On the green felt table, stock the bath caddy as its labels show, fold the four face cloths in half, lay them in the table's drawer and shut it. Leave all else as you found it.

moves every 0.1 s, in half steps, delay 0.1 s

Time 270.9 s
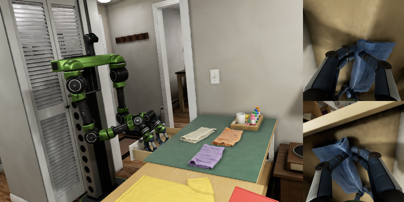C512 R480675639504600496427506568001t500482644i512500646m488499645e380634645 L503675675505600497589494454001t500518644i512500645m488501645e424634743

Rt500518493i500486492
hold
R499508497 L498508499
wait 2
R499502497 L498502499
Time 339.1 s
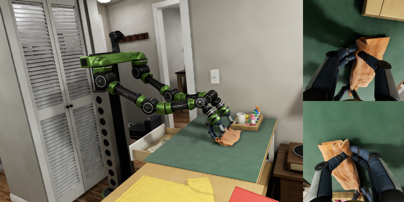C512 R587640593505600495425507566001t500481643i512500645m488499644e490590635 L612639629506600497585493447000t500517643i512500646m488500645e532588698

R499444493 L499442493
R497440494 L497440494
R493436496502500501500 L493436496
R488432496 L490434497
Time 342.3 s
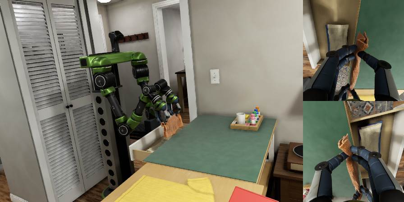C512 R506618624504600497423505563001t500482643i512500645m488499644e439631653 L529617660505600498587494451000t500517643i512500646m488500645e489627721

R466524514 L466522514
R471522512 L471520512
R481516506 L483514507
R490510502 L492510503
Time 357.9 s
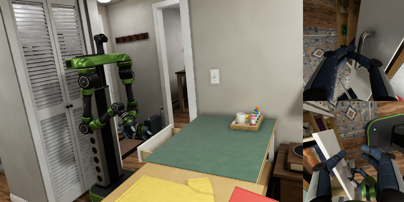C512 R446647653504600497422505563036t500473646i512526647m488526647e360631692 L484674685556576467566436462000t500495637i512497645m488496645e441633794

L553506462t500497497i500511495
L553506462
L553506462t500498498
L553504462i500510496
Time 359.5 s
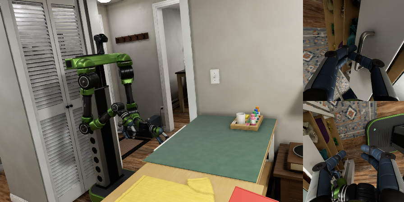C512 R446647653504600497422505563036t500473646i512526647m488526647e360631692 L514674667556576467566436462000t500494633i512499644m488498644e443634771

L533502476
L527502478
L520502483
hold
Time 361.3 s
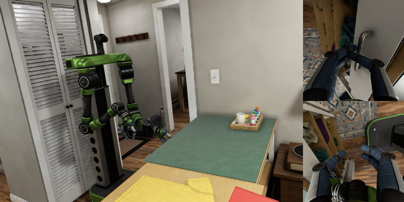C512 R446647653504600497422505563036t500473646i512526647m488526647e360631692 L521674662561571464561429464000t500494632i512499644m488498644e445633765

L518500482495500493500
L518500482495500493500
L517500484495500493500
L518500482497500494500i500507498
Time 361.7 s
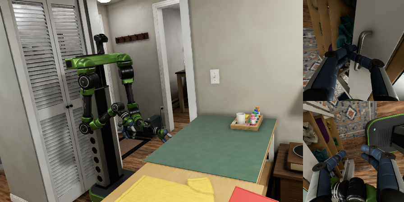C512 R446647653504600497422505563036t500473646i512526647m488526647e360631692 L523674661564567462558426466000t500493632i512499644m488498644e446633764

L518500482497500494500
L518500482497500494500
L518500482
L520500483i500507497
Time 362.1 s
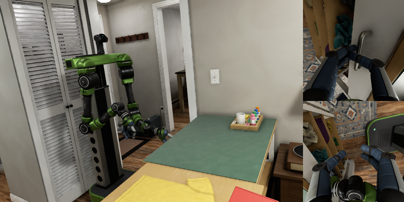C512 R446647653504600497422505563036t500473646i512526647m488526647e360631692 L525674660566564461555423467000t500493632i512500645m488498644e447633763

L520500483
L521500482m500506498
L520500483
L518500482
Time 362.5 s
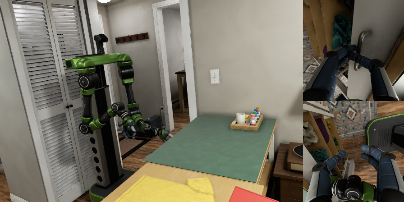C512 R446647653504600497422505563036t500473646i512526647m488526647e360631692 L527674659567563461554423467000t500493632i512500645m488498644e448633761

L518500482
L521500482
L521500482
L521500482500500500500
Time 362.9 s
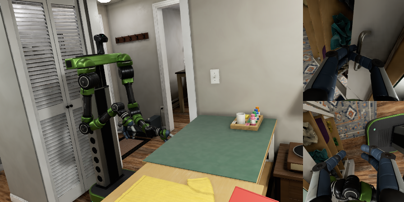C512 R446647653504600497422505563036t500473646i512526647m488526647e360631692 L528674658567563461554423467000t500492630i512500645m488498645e448632760

L521502482
L521502482
L500504496t500506505
hold
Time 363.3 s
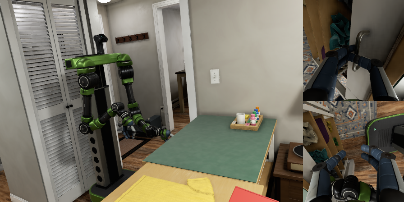C512 R446647653504600497422505563036t500473646i512526647m488526647e360631692 L529674657567563460554422468000t500489628i512500645m488498645e449632759

hold
Li500506497
hold
Lt500504505
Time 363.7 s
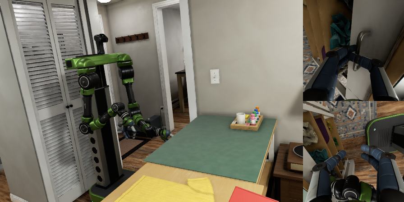C512 R447647653504600497422505563036t500473646i512526647m488526647e360631692 L529674657567563460554422468000t500491629i512501645m488500644e448632760

L500502496t500503504m500504498
L491500500t500508507i500499499m500499500
L480500508t500518511i500489502m500490503
L469498516t500521512i500486503m500487504
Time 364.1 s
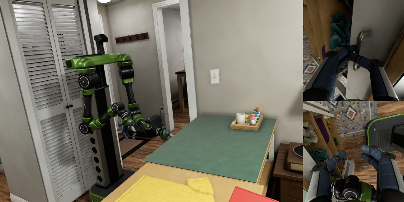C512 R447647653504600497422505563036t500473646i512526647m488526647e360631692 L527673658567563461554423468000t500495633i512497645m488497646e448633761

L459496522502500501500t500525512i500483503m500484503
L455492526503500506500t500519508i500488501m500489501
L454486528508500511500t500512504i500491500m500491500
L454476528510498516500t500508502i500494499m500493499
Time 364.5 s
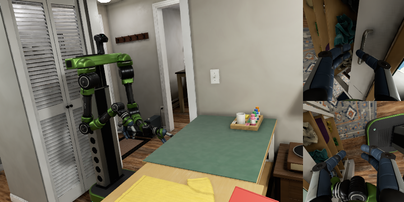C512 R446647653504600497422505563036t500473646i512526647m488526647e359631692 L520672662565566462556425466017t500518644i512483647m488483648e444634767

L454470528511498517500t500508501i500492500m500492499
L452466527511500517500t500507501m500494500
L452464527511500517500t500506501i500494500m500494500
L454462528510500519500i500496500
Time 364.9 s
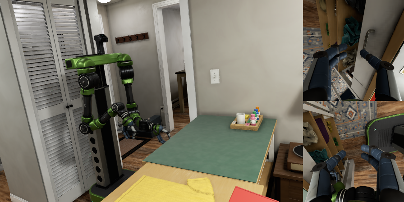C512 R446647653504600497422505563036t500473646i512526647m488526647e360631692 L511665668557575467565434462035t500527645i512475647m488475647e442634773

L455462526510500519500t500505500i500495499m500495499
L458462523510500519500i500496500
L462464521511500517500t500505500i500495500m500495500
L466466518510500514500t500503500
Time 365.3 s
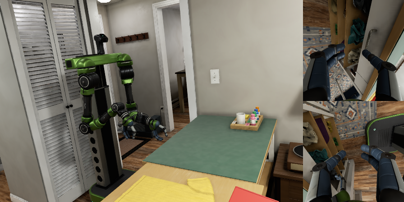C512 R447647653504600497422505563036t500473646i512526647m488526647e360631692 L505659672550582471570442459044t500531645i512470647m488471646e441634776

L471470516509500514500t500503500i500497500m500496500
L475474514507500513500i500498500
L481480510506500510500
hold
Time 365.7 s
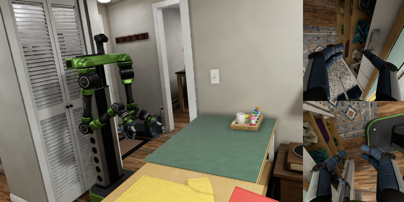C512 R447647653504600497422505563036t500473646i512526647m488526647e360631692 L500654675544586475575450456050t500534645i512468647m488467646e441634777

hold
hold
hold
hold
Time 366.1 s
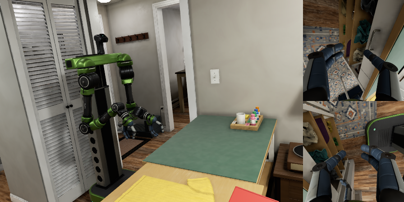C512 R447647653504600497422505563036t500473646i512526647m488526647e360631692 L499653676543587475575450456050t500534645i512467647m488467646e441634776

hold
hold
hold
hold
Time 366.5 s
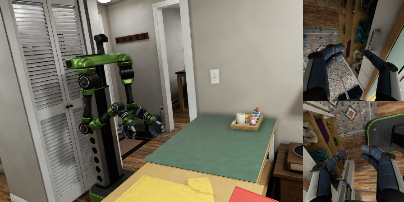C512 R447647653504600497422505563036t500473646i512526647m488526647e360631692 L499653676543587475575450456050t500534645i512467647m488467646e441634776

hold
hold
hold
hold
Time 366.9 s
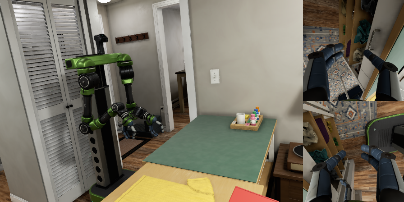C512 R447647653504600497422505563036t500473646i512526647m488526647e360631692 L499653676543587475575450456050t500534645i512467647m488467646e441634776

done
